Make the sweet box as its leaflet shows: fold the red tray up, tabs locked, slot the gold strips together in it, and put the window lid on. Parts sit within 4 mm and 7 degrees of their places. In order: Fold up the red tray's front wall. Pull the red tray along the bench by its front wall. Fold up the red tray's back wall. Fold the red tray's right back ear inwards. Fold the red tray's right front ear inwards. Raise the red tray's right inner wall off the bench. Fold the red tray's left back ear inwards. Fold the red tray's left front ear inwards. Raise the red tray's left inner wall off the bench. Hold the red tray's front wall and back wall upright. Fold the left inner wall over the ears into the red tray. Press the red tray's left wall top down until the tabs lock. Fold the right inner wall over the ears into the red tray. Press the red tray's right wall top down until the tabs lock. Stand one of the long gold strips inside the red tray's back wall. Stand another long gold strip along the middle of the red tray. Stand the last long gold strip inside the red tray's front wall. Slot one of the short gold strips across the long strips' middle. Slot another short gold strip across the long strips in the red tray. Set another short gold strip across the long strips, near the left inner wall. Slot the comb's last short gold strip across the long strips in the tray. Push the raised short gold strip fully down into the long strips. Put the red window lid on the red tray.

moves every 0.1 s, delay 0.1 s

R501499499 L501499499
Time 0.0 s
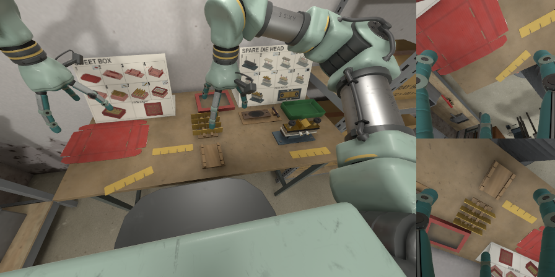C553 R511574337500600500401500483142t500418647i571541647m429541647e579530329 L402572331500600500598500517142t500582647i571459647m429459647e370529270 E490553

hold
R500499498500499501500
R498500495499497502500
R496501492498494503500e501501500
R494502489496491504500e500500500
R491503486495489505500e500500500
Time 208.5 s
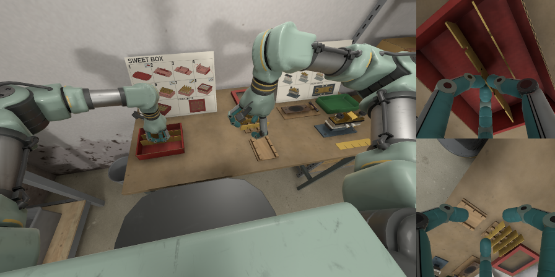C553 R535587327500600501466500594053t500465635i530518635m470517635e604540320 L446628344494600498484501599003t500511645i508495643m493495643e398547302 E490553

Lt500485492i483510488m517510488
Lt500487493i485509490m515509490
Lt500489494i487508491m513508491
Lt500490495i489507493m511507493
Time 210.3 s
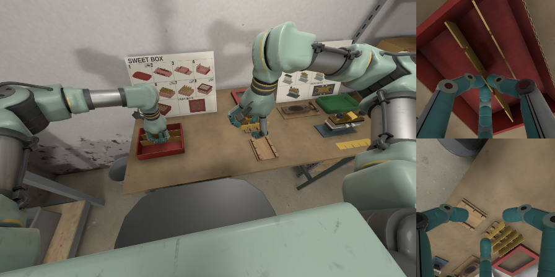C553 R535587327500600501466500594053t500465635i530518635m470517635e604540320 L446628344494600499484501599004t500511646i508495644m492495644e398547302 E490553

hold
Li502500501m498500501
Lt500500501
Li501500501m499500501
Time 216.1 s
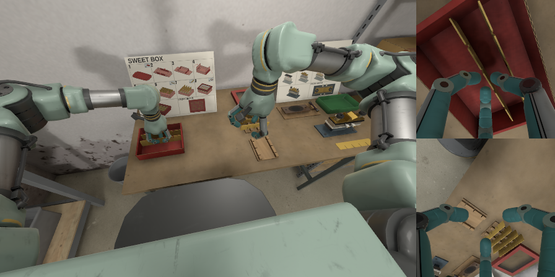C553 R535587327500600501466500594053t500465635i530518635m470517635e604540320 L446627344492600502478496597017t500517647i514491646m486492647e398546302 E490553

hold
L499499498t500497499i497502499m504502498
L500499497t500488495i486508493m515509492
Lt500496499i495503498m505503498
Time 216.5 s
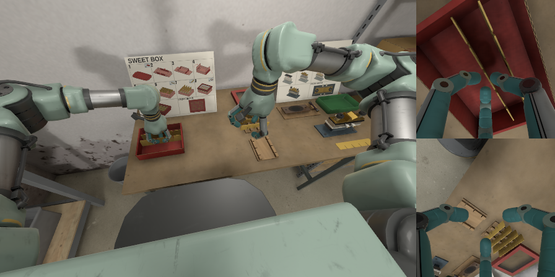C553 R535587327500600501466500594053t500465635i530518635m470517635e604540320 L446627344492600502478496597008t500513645i510494645m491494644e398546302 E490553

L500499498t500489494i486508491m514508491
Lt500488494i486508491m514508491
Lt500490494i488507492m512507492
Lt500491496i490506494m511506494
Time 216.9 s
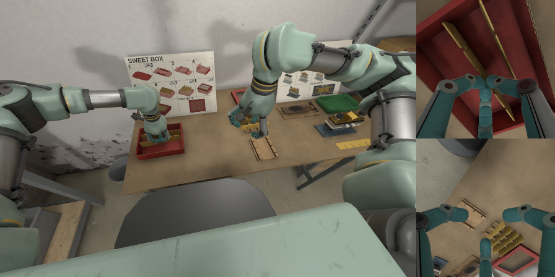C553 R535587327500600501466500594053t500465635i530518635m470517635e604540320 L446627344492600502478496597000t500510644i506496643m494496643e398546302 E490553

Lt500493497i491506495m509506495
Li492505495m508505495
Lt500494497i494504496m507504496
Lt500497498i497502498m504502498
Lt500499500i500500501m500501500
Lt500500501i501500501m499500501
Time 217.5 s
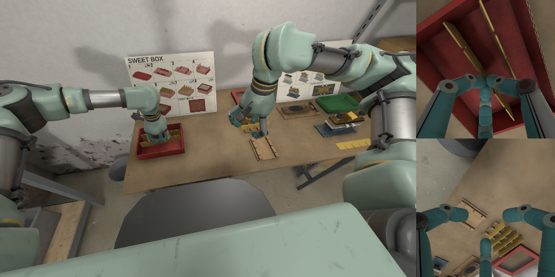C553 R535587327500600501466500594053t500465635i530518635m470517635e604540320 L446627344492600502478496597001t500510645i507496643m494496643e398546302 E490553

L500500498t500501500i502499501m498499501
L500501498t500501500i502499501m498499501
L500502498t500499500
Lt500500501
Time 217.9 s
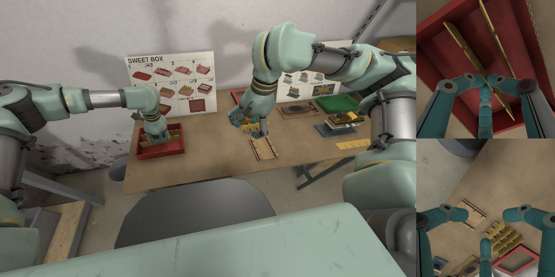C553 R535587327500600501466500594053t500465635i530518635m470517635e604540320 L446628344492600502478496597005t500512645i509495645m492495645e398546302 E490553

Li501500501m499500501
hold
Lt500501500i501499501m498499501
hold
Li501500500m498499500
Lt500499500i500501500m501500500
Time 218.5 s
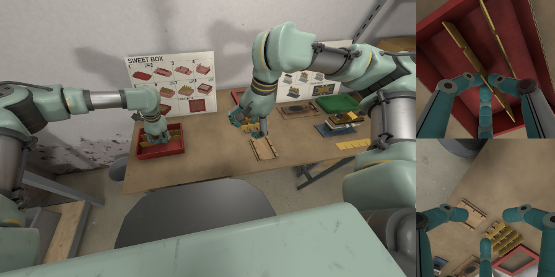C553 R535587327500600501466500594053t500465635i530518635m470517635e604540320 L446628344492600502478496597008t500513646i510494646m490494646e398547302 E490553

Lt500497500i498501500m502501500
Lt500496501i497502501m503502501
Lt500496500i496502500m503502500
Lt500501500i496503500m499500500
Lt500498499i498502499m501501499
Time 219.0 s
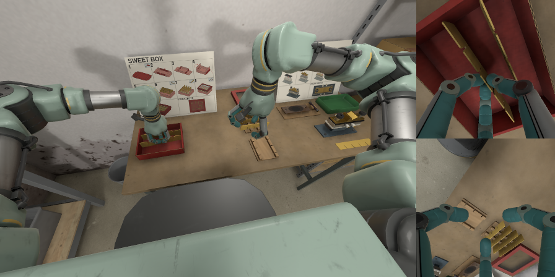C553 R535587327500600501466500594053t500465635i530518635m470517635e604540320 L446628344492600502478496597004t500511647i508495647m492495647e398547302 E490553

Lt500497499m502501499
hold
hold
L499498499
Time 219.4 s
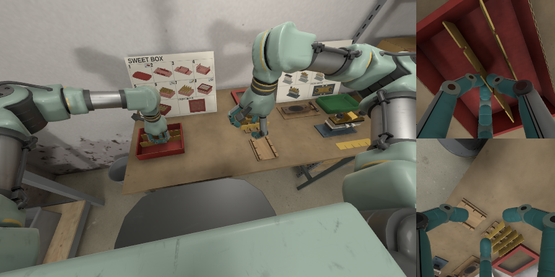C553 R535587327500600501466500594053t500465635i530518635m470517635e604540320 L446628344492600502478496597003t500510647i508495647m492495646e398547302 E490553

L499497499
hold
hold
hold
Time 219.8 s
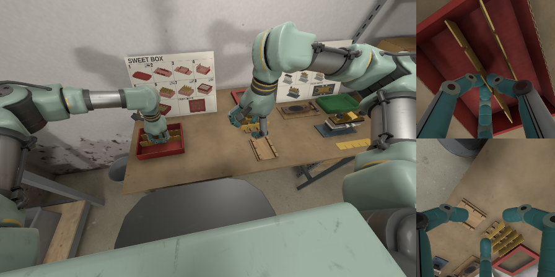C553 R535587327500600501466500594053t500465635i530518635m470517635e604540320 L446628344492600502478496597003t500510647i508495647m492495646e398546302 E490553

L501498500500502501500
L501497501500504501500
L501497501500504501500
L501498500500503501500
hold
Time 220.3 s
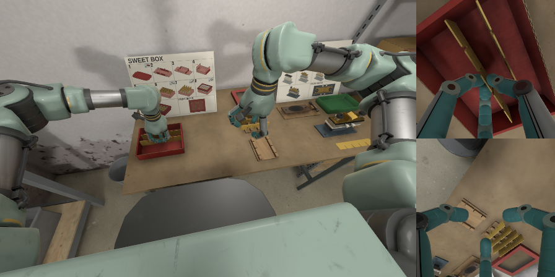C553 R535587327500600501466500594053t500465635i530518635m470517635e604540320 L446627344492600502481496598003t500510647i508495647m492495647e398546302 E490553

L500499499
hold
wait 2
Lt500498499i499501499
Lt500499500m500501500
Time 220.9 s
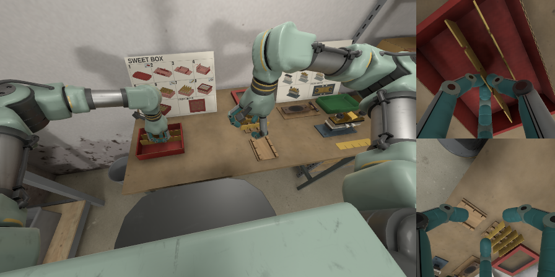C553 R535587327500600501466500594053t500465635i530518635m470517635e604540320 L447627344491600502482496598003t500510647i508495647m492495647e399546302 E490553

Lt500501500i501500500m499500500
Lt500502500i502499500m498499500
Lt500504500i503498500m497498500
Lt500504500i504498500m496498500
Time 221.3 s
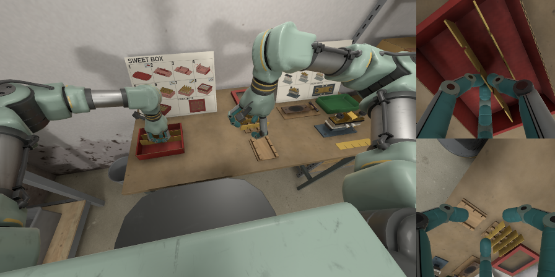C553 R535587327500600501466500594053t500465635i530518635m470517635e604540320 L447627344491600502482496598006t500512647i509494647m491494647e399546302 E490553

Lt500502500m498499500
Lt500500499m499500500
Li501500500m499500500
L500499499
